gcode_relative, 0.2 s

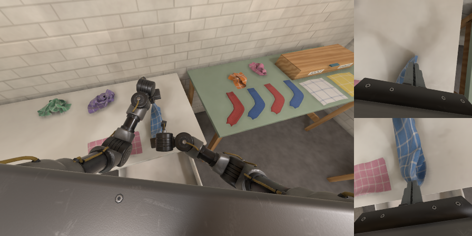R 403 130 902, 38 24 -89, 34 -93 -11, 2. L 644 212 959, 39 7 -92, 27 -96 4, 2. Base. Head 6 57. Camera 120 7 1597, 54 5 -84, 10 -99 0

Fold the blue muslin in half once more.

T1 G91 G1 X-11.3 Y1.1 Z16.3 A1.2 B-0.3 C0.2 S0.0
T2 G91 G1 X-7.3 Y4.9 Z7.0 A0.7 B0.9 C1.0 S5.6
